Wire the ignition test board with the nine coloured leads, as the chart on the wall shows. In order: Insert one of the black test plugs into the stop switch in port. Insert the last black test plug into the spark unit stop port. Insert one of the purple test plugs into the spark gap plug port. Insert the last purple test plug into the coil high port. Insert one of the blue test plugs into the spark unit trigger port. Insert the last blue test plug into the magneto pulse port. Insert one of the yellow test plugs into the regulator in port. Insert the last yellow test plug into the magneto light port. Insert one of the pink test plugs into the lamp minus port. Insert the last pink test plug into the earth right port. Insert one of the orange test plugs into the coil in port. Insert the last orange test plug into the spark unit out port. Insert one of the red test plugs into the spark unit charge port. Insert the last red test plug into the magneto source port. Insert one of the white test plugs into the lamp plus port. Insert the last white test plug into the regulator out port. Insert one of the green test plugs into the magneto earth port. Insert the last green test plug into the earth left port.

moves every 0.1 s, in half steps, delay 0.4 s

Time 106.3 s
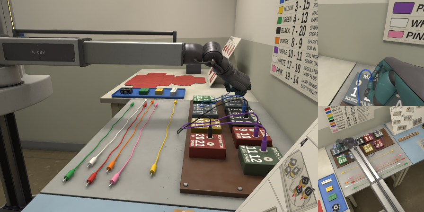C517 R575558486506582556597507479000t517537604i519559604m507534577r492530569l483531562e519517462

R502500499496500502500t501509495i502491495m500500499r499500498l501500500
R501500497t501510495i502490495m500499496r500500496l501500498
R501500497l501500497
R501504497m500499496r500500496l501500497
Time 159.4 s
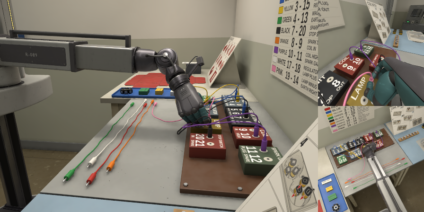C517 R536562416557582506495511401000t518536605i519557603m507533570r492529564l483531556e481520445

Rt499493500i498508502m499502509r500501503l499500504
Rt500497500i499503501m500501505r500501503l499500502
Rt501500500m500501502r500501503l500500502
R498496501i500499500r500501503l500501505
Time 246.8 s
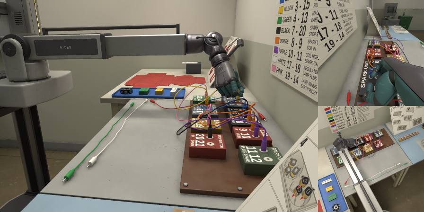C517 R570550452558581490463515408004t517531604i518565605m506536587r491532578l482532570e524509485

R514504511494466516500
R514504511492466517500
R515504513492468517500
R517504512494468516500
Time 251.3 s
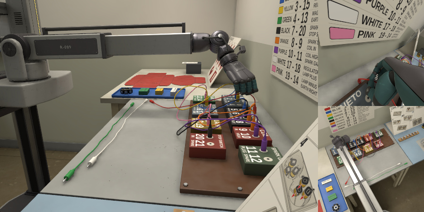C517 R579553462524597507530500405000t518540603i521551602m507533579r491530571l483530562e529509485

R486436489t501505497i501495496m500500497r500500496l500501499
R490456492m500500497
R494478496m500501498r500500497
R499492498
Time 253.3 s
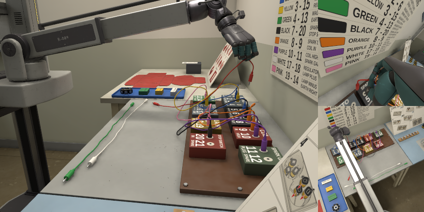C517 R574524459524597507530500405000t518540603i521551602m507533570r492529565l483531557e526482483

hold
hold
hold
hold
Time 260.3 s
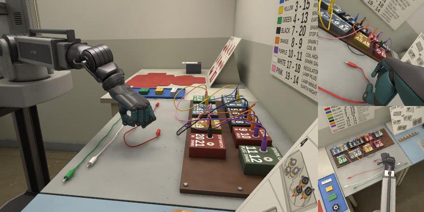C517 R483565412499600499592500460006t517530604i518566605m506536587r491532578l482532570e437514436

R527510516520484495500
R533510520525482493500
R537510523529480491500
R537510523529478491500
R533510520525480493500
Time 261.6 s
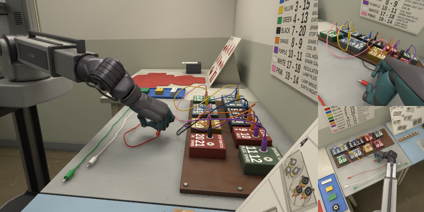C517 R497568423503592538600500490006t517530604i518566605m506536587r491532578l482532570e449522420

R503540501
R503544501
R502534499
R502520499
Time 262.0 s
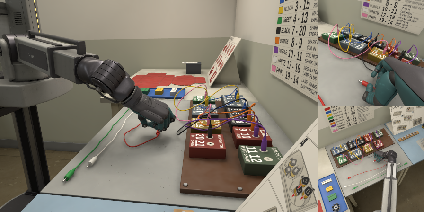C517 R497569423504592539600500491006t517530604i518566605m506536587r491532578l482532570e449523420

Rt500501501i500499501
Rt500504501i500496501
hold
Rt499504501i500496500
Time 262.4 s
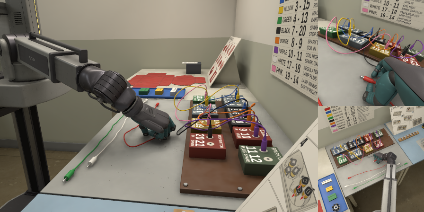C517 R498576424504592539600500490005t517530603i518565604m506536587r491532578l482532570e449529420

Ri500496500
hold
Ri500501501
Rt499500501i500499500m500500499r500499498
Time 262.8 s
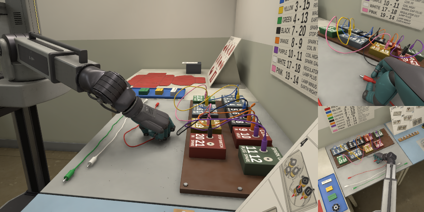C517 R498576424504592539600500490001t519533603i519561603m506536587r491532578l482532570e449529420

Rt499503499i501496498m500498496r500499496l501499497
Rt499505498i501494497l502499496
Rm500498496r500499496
R503500501t499506498i501493497m500498496r500499496l502499496
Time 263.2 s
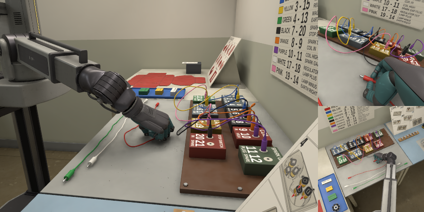C517 R498576424504592539600500490000t519535602i519558603m506536587r491532578l482532570e449529420

R503492501m500498496r500499496l501499496
R503484501m500499496r500499496l501499496
R500478500t499503498i501495498m500499496r500499496l501500496
R500476500t499501499i500497499m500499496r500499496
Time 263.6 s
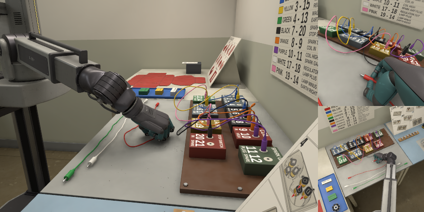C517 R498577424504592539600500490000t519537602i519558602m507534583r491531575l483531566e449529420

R502476499m500499496r500499496l500501499
R502484499i501496498m500500497r500500496
Rm500501498
hold
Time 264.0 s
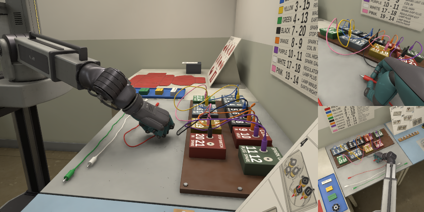C517 R498574424504592538600500490000t518537603i519558603m507532578r492529571l484530561e449527420

hold
R515492504492500502500
R532482512482502504500
R543474518475502507500
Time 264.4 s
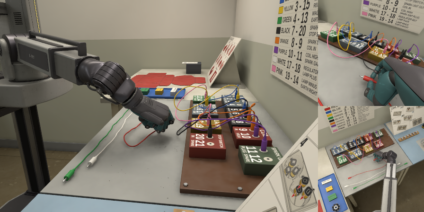C517 R498570424504592539600500490000t518537604i519559604m507532574r492529568l483531559e449524420

R553470520470504507500
R559468523466504507500t500501498r500500497
R562464524465504505500t501502498m500500499l501500500
R562464524463504506500t501503498i501495497m500500498r500500496
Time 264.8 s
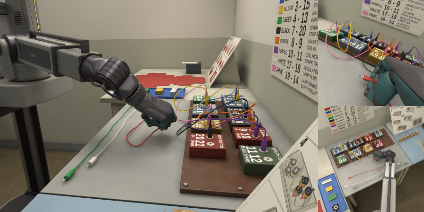C517 R501568425503594533599501490000t518537604i519559604m507533573r492529568l483531559e452521424

R562466524464504508500t500504498i501494497l500500499
R563472526464504508500t500505497i501493496m500500498
R564476524463504506500t500506496i501493496r500500497
R562480524465504505500t500507495i501492495l501500500
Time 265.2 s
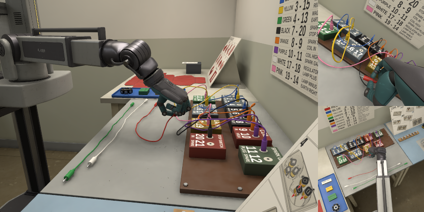C517 R512562429499600509599503486000t518537603i519559604m507533573r492529567l483531559e464512437

R562482524466504507500m500500499
R562486524464504508500t501508495i502491495
R561486523464504508500
R562486524464504508500
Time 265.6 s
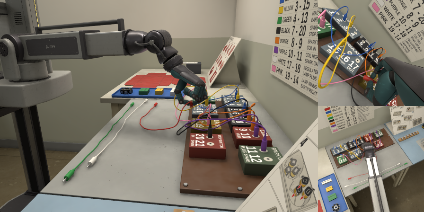C517 R526555433493598482598504482000t519537603i519558603m507533571r492529565l483531557e478506453

R562488524464504508500
R561492523463504506500
R561496523463504506500
R561498523464504508500
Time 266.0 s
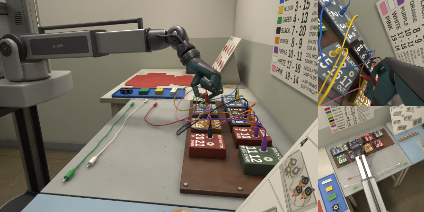C517 R539551438487590457597503478000t519537604i520557603m507533570r492529564l483531557e493505468

R561500523464504508500
R562502524466502507500
R559504523466502507500
R548512518470504507500t500507495i501493496
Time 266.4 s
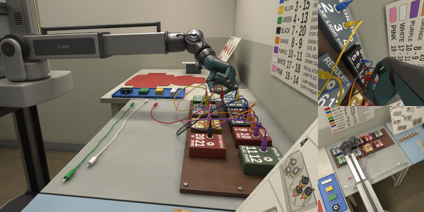C517 R552548443482574435596501474000t519537604i520557603m507533570r492529564l483531557e508509482

R537520514478502504500t500508495i501492496
R521528508487500501500i500493496
R508532503494500501500t500505497i500495498
R501520497t500504497i500496498m500500501
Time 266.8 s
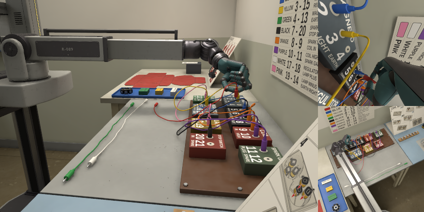C517 R565547448476554419596499471000t519537604i520557603m507533570r492529564l483531557e524517495

Rl501500502
Rm500500502r499501499
hold
hold
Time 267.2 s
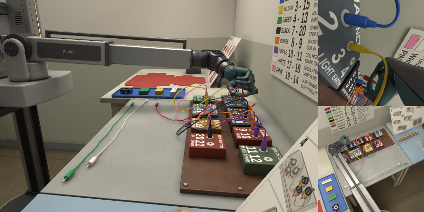C517 R570552450474544414595497470000t519537604i519557604m507533570r492529564l483531557e531527499

hold
hold
hold
R498500496
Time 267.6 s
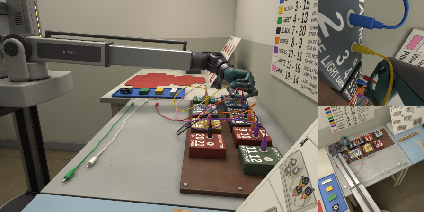C517 R570553450474544414595497470000t519537604i519558604m507532572r492529565l483531557e531527499

hold
hold
hold
R501500497499500507500
R501502497497500512500
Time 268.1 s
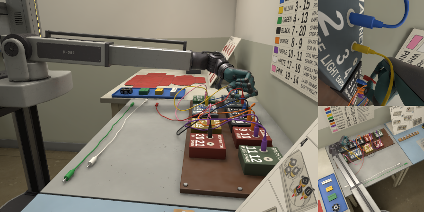C517 R570553449474544414595497470000t519537604i519558604m507532572r492529565l483531557e530527499

R501504497497500512500
R501504497498500510500
R501506497498500505500
R499510498
R499510498
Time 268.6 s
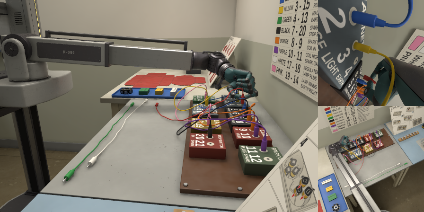C517 R570553449472541413595501470000t519537604i519558604m507532572r492529565l483531557e532527499

R501508497
R501506497
hold
hold
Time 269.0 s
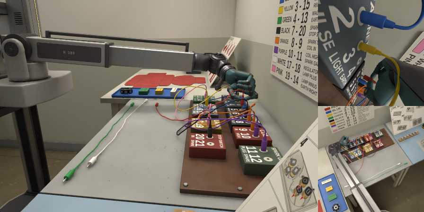C517 R570555449470539413595505470000t519537604i519558604m507532572r492529565l483531557e533529499

Ri501495497
Rt500505497i501494497m500500499r500500498l500500501
Rt500506496i501493496
Rt500509494i502490494
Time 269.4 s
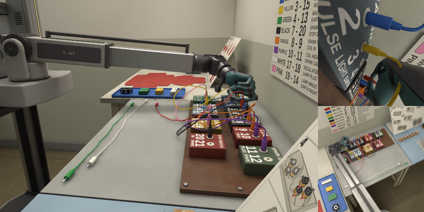C517 R570556449470539413595505470000t519537603i519558604m507532572r492529565l483531557e533530499

Rt501512493i503488493
R502500499t501509494i502491495l501501500
R502504499t501510494m500500499
R502506499
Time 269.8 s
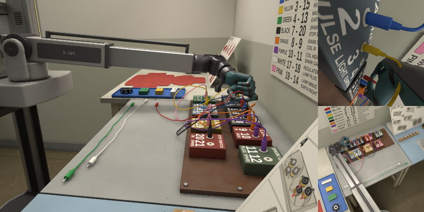C517 R570556449470539413595505470000t519537603i519558604m507532571r492529565l482530558e533530499

R501510497t501511493i502490494l501500500
R499510498t501513491i502488493
R499508498t502515490i501487492
Rt503517488i501485490
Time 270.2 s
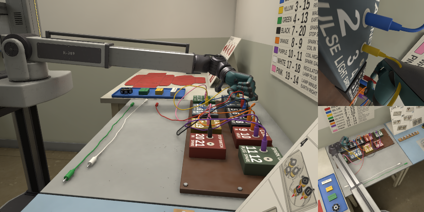C517 R570556449470539413595505470000t519537604i519557604m507532571r492529564l482531557e533530499

Rt504519486i503484489
R501502497t504521483i504483487
hold
R501508497497500499500
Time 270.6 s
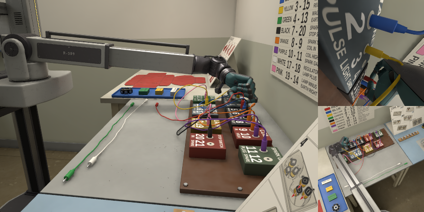C517 R570557449470539413595505470000t517537604i520556603m507532570r492529564l483531557e533531499

R499514498
R499518498
R501522497
R500520496
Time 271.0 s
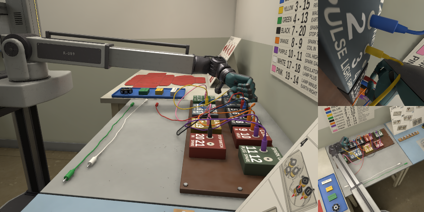C517 R570557449470539413595505470000t517538604i519556603m507532570r492529564l483531557e533531499

R500516496
hold
hold
R501508497t505518485i503485490
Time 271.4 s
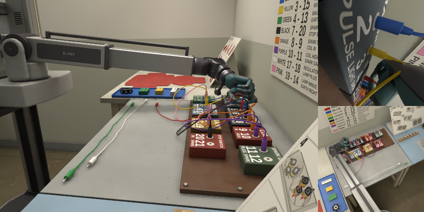C517 R570559449471538412595504470000t517538604i519556603m507532570r492529564l483531557e533533500

R501504497t505517486i503486492
R499498498t505516487i503487493
R500494500t504515487i502488493
Rt503515488i502489494
hold
Rt502513489i501491495
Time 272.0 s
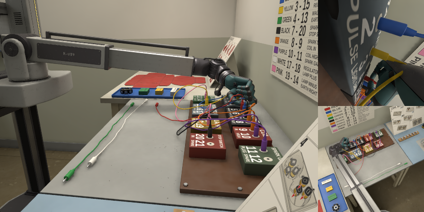C517 R570559449471538412595504470000t518538604i519556603m507532570r492529564l483531557e533534500

Rt501508493i500494497l501500500
Rt500505496i499496498
Rt500502499i500499500l501500500
Rt500499500i501500500r500500501l500500501
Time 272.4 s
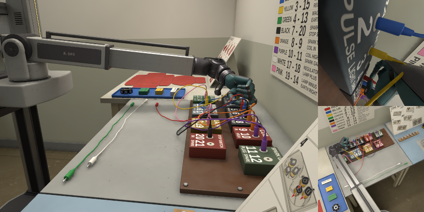C517 R570559449471538412595504470000t520538605i521557604m507532570r492529564l483531557e533533500

Ri501501500r500500501l500500501
Rt500499500r499500500
Rt500499500i500501500r500500499
Rt500497500i500503500
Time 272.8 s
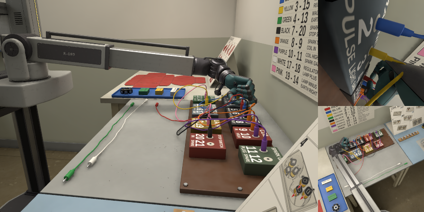C517 R570559449471538412595504470000t519537605i520557605m507532570r492529564l483531556e533533500

Rt500494501i499508501m500501505r500500503l500500503
Rt499494500i498508501m500502509l500500504
Rt498497499i498504500m500502509r499501510l500501509
Rm499503509l500501505
Ri499499500m499502507r499501507l501500506
Rm500501506r500501504l500501505
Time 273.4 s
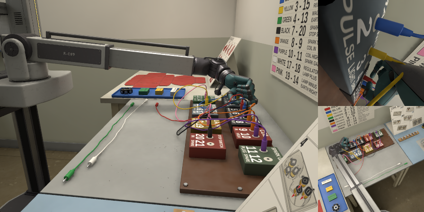C517 R570558449471538412595504470000t520533605i521562605m507533571r492529565l482531558e533533500

Rm500501502r500501503l500501505
Rm500501502
Rl500501502
hold
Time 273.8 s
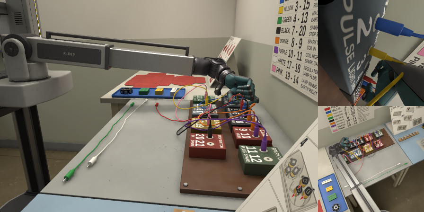C517 R570558449471538412595504470006t518530604i519566605m506536583r491530575l482531565e533533500

R500498500m500500501
R496482506
R492464512
R489448518
R488440523
R489444520
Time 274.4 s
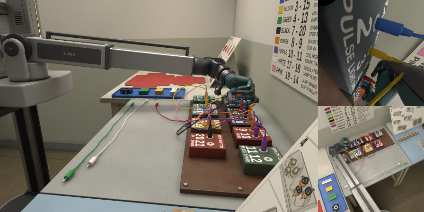C517 R570558450471538412595504470006t518530604i518565605m506537586r491531578l482532570e533533500

R491450515
R494470507
hold
hold
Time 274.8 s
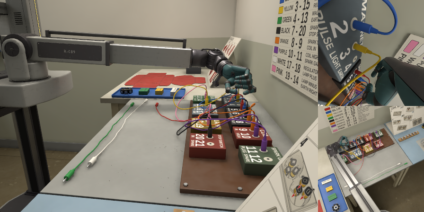C517 R568548454471538412595504470006t518530604i518565605m506536587r491531578l482532570e530524504

hold
B496499500
B483498500
R497496499 B469497500
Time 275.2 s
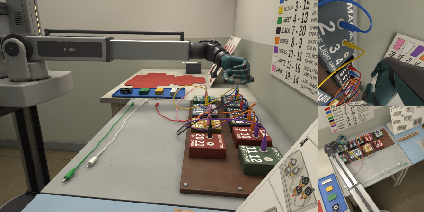C517 R566541456471538412595504470006t518530604i518565605m506536587r491531578l482532570e529518506

R491492500499500498500 B462496500
B464496500
B476497500
hold
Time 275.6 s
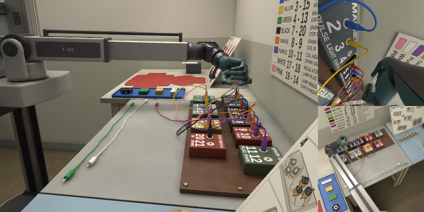C517 R563543456470538412595505470006t518530604i518565605m506536587r491531578l482532570e526518506

hold
hold
R497496499
hold
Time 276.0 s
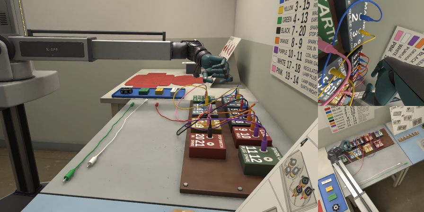C517 R548541457471538412595503470006t518530604i518565605m506536587r491531578l482532570e512518507

hold
hold
R491498504508500498500
R479494512518498496500
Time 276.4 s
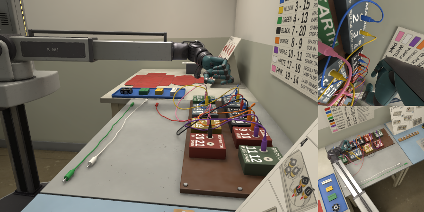C517 R549541457471538412595504470006t518530604i518565605m506536587r491531578l482532570e512518507

R467492519526496495500
R462494522530498493500
R458496524534498493500
R459500525536496492500
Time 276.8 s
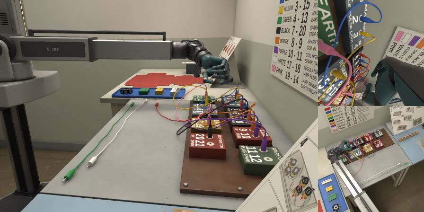C517 R548541458471541414595504470006t518530604i518565605m506536587r491531578l482532570e511517507

R457504526536496492500
R457510526536496492500
R458512528536496492500
R456514529537498494500
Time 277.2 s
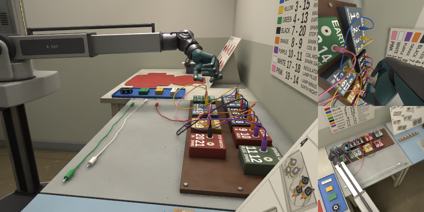C517 R539541464476562425596506474006t518530604i518565605m506536587r491531578l482532570e501509506

R455516527539498493500
R457518526536496492500
R458520528536496492500
R458524528537496494500
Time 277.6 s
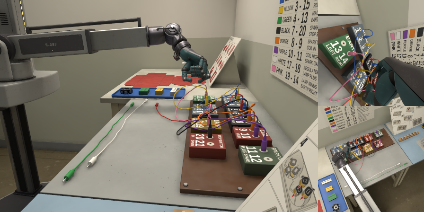C517 R530544471482580443598507479006t518530604i518565605m506536587r491531578l482533570e488503502

R459528525537496494500
R457532526539496493500
R457534526539496493500
R457534526537496494500
